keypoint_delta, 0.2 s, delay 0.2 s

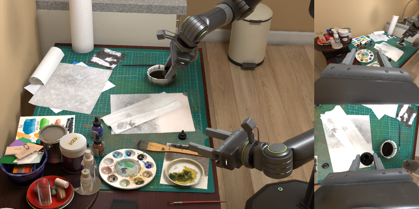R 74 968 1490, -34 91 23, -6 -26 96, 38. L 146 860 1007, -77 23 60, 61 1 79, 65. Camera 1118, 2 60 80, 100 -4 0

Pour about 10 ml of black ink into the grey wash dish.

R486536580517497555527488531 L500500500500500500500500500
